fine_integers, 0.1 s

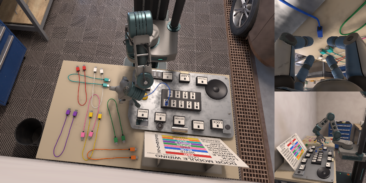R 425 -122 72, -35 -37 -86, 9 -93 36, 49, tips 0 -34 157, 34 0 157, 0 34 157, -34 0 157. Base. Camera 830 6 1074, -38 -3 -93, -11 99 1
42512,-12232,7233,27172,338,-5148,4933,0,-3434,15734,3404,0,15744,0,3400,15749,-3393,0,15734,0,0,0

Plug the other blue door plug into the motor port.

42498,-12252,6641,26940,462,-5369,4246,0,-2934,15734,2904,0,15744,0,2899,15748,-2893,0,15734,9,0,-2
